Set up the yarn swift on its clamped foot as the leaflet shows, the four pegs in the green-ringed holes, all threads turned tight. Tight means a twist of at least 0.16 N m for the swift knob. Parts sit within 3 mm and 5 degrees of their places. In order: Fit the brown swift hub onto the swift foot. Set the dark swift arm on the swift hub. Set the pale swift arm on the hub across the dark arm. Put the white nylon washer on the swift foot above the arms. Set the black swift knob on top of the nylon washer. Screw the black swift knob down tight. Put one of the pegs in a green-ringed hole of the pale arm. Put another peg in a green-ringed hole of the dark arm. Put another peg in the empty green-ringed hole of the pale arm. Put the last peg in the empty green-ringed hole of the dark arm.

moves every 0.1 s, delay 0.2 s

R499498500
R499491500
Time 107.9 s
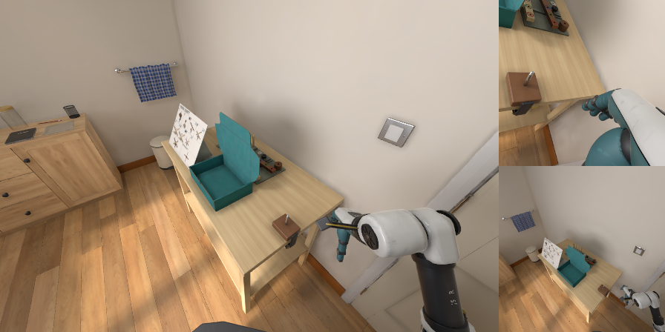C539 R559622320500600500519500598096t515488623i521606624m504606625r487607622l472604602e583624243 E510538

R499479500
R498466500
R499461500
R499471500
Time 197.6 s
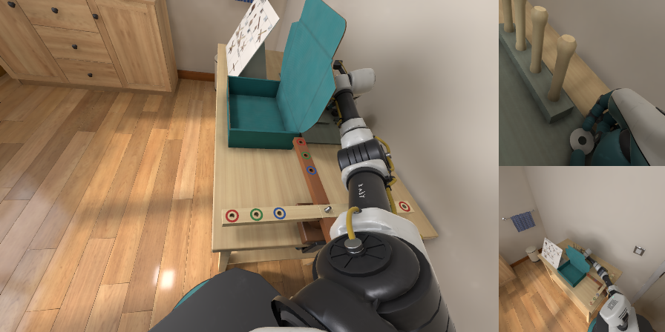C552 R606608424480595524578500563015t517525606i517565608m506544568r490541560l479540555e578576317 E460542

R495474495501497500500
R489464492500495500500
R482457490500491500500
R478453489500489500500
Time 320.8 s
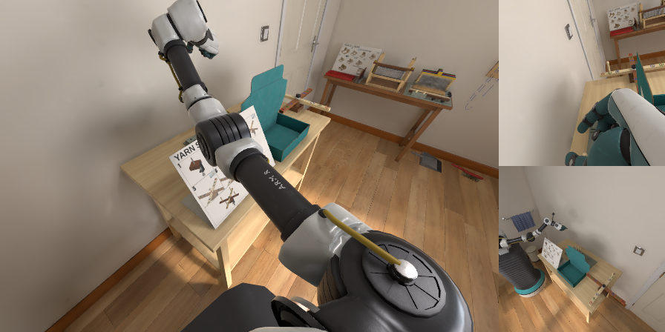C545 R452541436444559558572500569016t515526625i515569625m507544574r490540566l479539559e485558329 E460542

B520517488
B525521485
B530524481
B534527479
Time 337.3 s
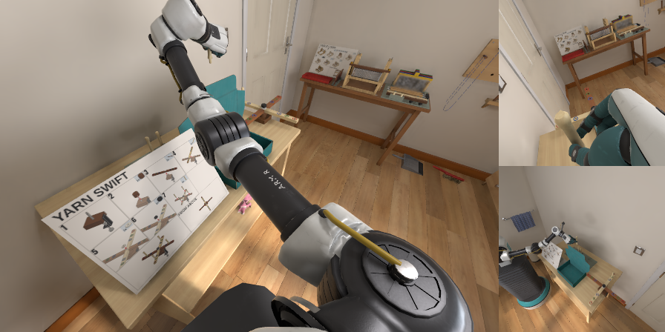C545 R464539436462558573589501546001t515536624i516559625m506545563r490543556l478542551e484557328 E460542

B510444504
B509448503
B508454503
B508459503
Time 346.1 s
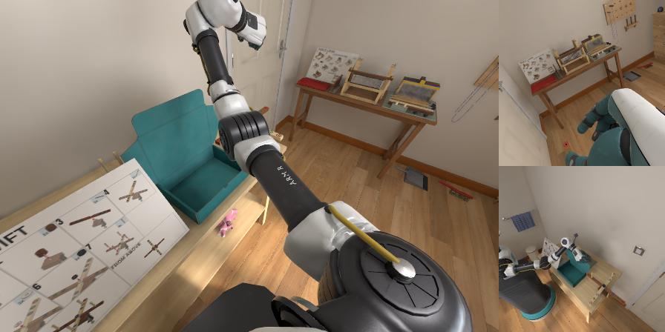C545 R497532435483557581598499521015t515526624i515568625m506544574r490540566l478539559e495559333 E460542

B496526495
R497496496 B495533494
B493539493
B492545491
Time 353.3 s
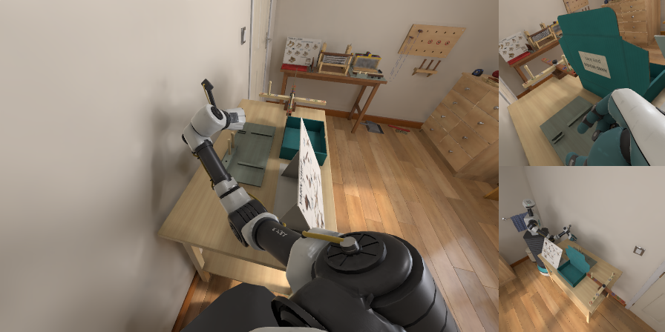C545 R481600413471557577594499535015t515526624i515568625m506544574r490540566l478539559e503616307 E460542

R507553489499494501500
R509552491499494500500
R509547494500495500500
R508539495500496500500
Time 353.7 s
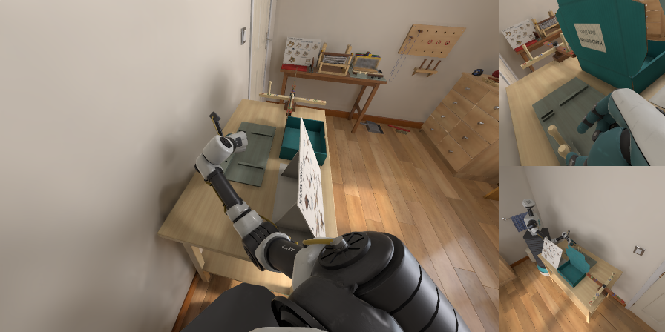C545 R483622409464558573590500544015t515526624i515568625m506544574r490540566l478539559e513625297 E460542

R504522497
R501507498500499500500
hold
hold
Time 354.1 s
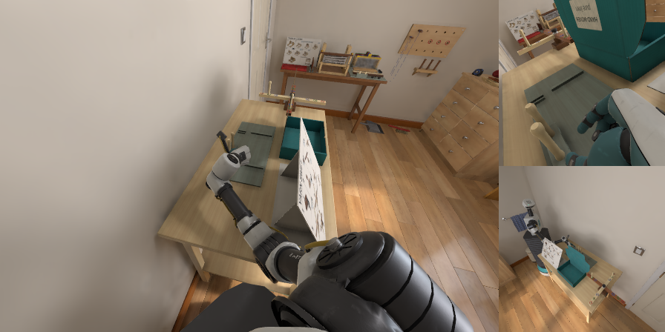C545 R485633408461557572588501547015t515526624i515568625m506544574r490540566l478539559e518628294 E460542

hold
hold
hold
R500497500
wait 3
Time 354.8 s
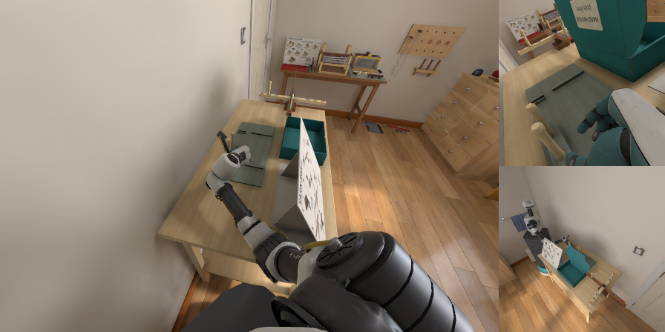C545 R485633408461557572588501547015t515526624i515568625m506544574r490540566l478539559e518628294 E460542

R496504507
R491510515
R487513521
R486511522
R489507518
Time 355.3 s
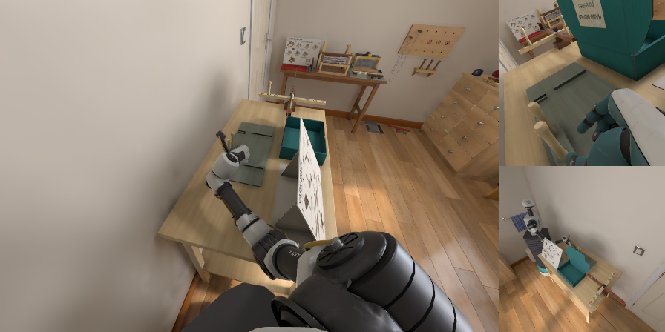C545 R483636412461558572588500547015t515526624i515568625m506544574r490540566l478539559e515625298 E460542

R492502512
R496499505501499500500
R499498501
hold
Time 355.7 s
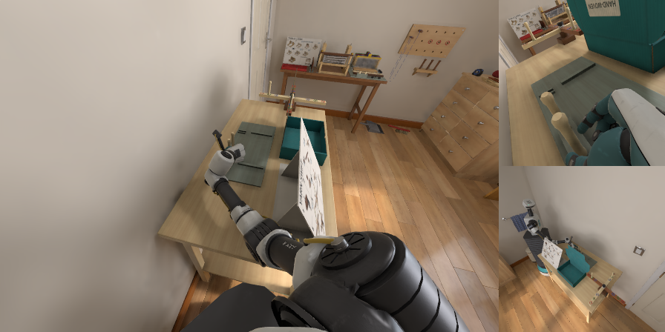C545 R479639419461557572588500547015t515526624i515568625m506544574r490540566l478539559e511622302 E460542

Rt500506500i500494500
Rt500503500i500496500
Rt500507499i501494499m500500499r500500499
Rt500504500i501495500m500500501r500500501
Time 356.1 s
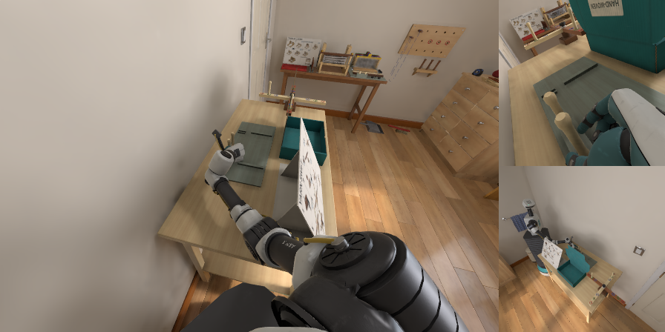C545 R479639420461557572588500548011t515528624i515565626m506544574r490540566l478539559e511622302 E460542

Rm500500501r500500501
Rt500503500i500496500
Rt500501500i500499500
Rt500506498i500494498m500500499r500500499
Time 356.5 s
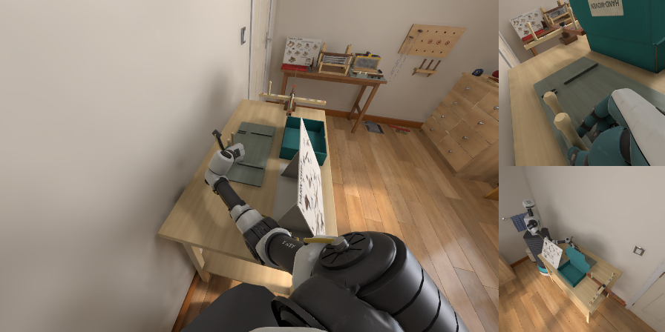C545 R479639420461557572588500548004t515533624i516560626m506544575r490540566l478539559e511622302 E460542

Rt501511496i502489496m500500497r500500497l500500497
Rt501513496i502486495l501500497
Rm500500497r500500497
Rm500500497r500500497l501501498
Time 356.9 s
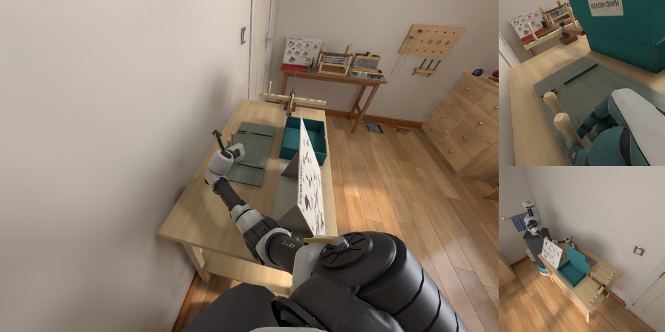C545 R479639420461557572588500548002t515535624i516558625m506544573r490540564l478540557e511622302 E460542

Rt501513496m500500497r500500497l500500498
Rm500500497r500500497l500500498
Rt501511497i502490497m500500497r500500497l500500498
Rt501506498i501494498m500500497l500501498
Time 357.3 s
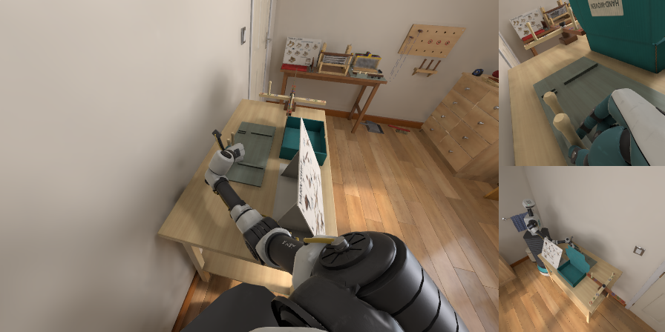C545 R479639420461557572588500548002t515534624i516558625m506544569r490540561l479540555e511622302 E460542

R500493499t501505499i501495499m500500497r500501498
R500484499l500501499
R498471500500502500500r499502499
R495457500500505500500
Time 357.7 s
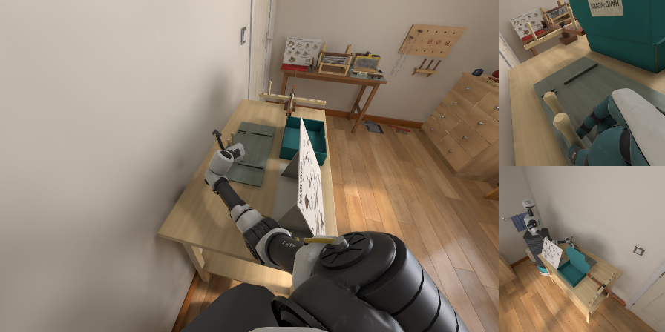C545 R479638420461557572588500548003t515534624i516559625m507544565r490541558l479541552e511622302 E460542

R492447501500508500500
R493441502500510500500
R497439503500510500500t500506498
R504439502500510500500i501493497
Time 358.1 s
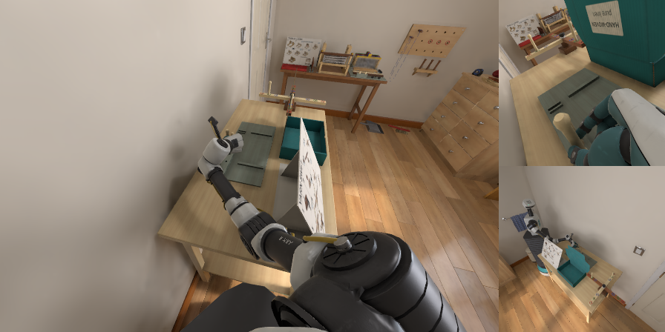C545 R477621420466557575591500541003t515534624i516559626m507544565r490542557l478541552e504616307 E460542

R509440502500509500500t500508498i501491497m500500499
R513440502500508500500r500501499
R517442502500508499500t501509498i501492498
R520442503500508499500t501507498i501494498
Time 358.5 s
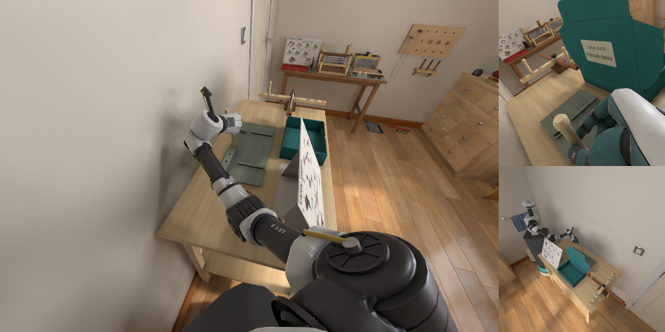C545 R480597422476557579596501528002t515534624i516558625m507544564r490542557l478541552e498606315 E460542

R522443504500507500500
R524443505500507500500m500500501r500500501
R525444505500507500500
R524444507501507500500
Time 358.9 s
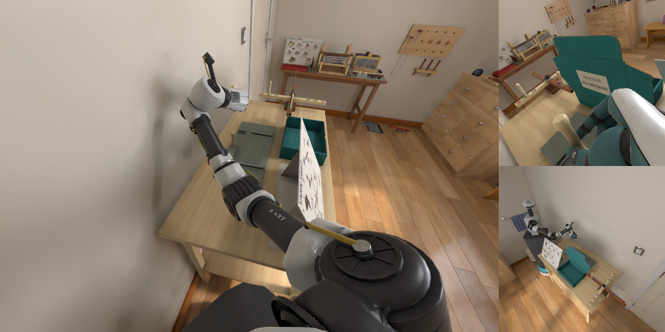C545 R488574424485557580598500519002t515534624i516558625m507544564r490543557l478541552e497593323 E460542

R523445509501508500500
R521445512500509500500
R518448513500509500500
R514454512501508500500
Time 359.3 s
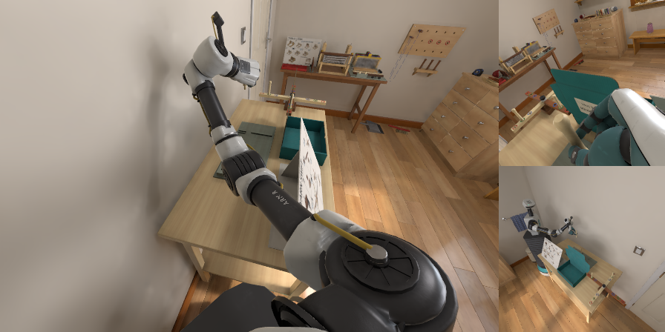C545 R498553428494557582600500508002t515534624i516558625m507544565r490543558l478541552e496576331 E460542

R509466508501505500500
R504482503
R501494499500501500500
hold
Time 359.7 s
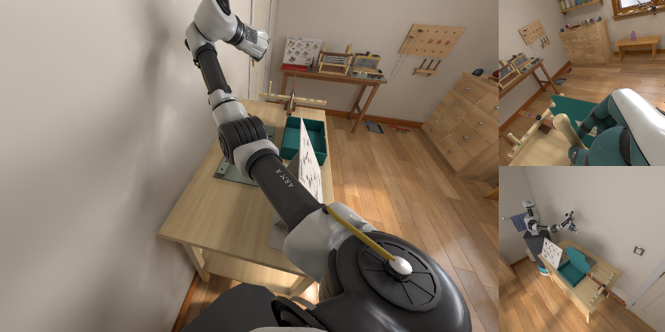C545 R504537433501557582600500498002t515534624i516558625m507544565r490543558l478541552e495559334 E460542

R499498498
hold
hold
B498499501
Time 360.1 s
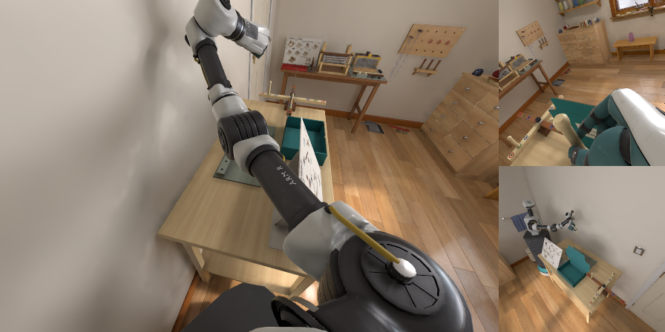C545 R504537433502557582600500498002t515534624i516558625m507544565r490543558l478541552e495559333 E460542

B495496502
B491493504
B487490506
B483488508
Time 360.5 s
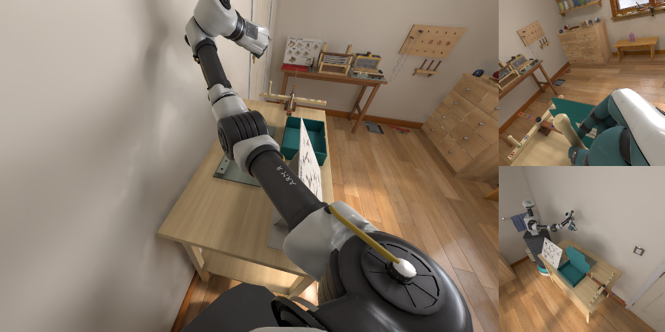C545 R504537433502557582600500498002t515534624i516558625m507544565r490543558l478541552e496559333 E460542

B479485509
B475482511
B473479513
B470477514
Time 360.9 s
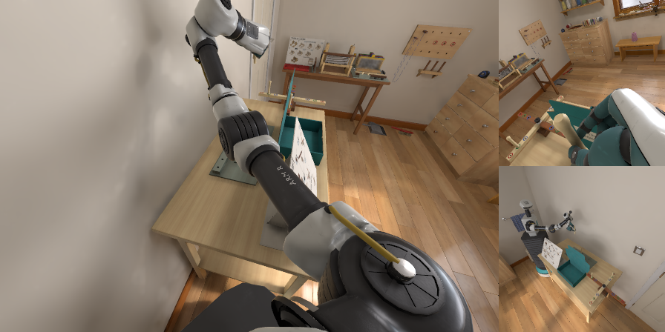C545 R504537433502557582600500498002t515534624i516558625m507544565r490543558l478541552e496559333 E460542

B467475515
B464474516
B462472517
B460470518
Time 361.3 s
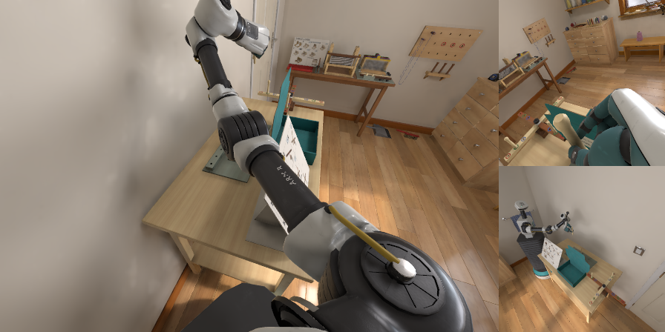C545 R504537433502557582600500498002t515534624i516558625m507544565r490543558l478541552e495559333 E460542

B459469519
B457468520
B457468519
B456467520
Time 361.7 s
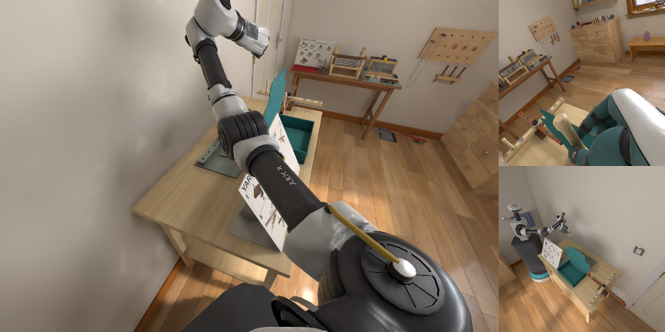C545 R504537433502557582600500498002t515534624i516558625m507544565r490543558l478541552e495559334 E460542

B455466521
B455466521
B456467519
B457467519
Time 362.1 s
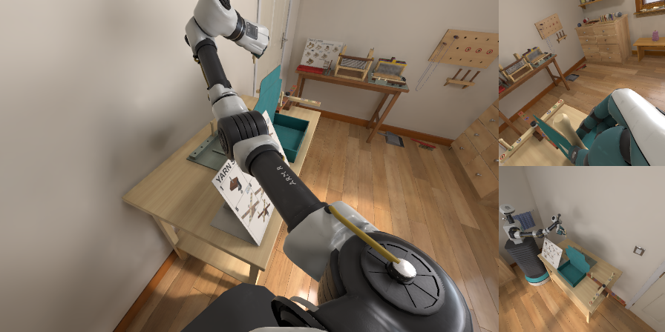C545 R504537433502557582600500498002t515534624i516558625m507544565r490543558l478541552e495559334 E460542

B457468520
B458469519
B460470518
B463472517
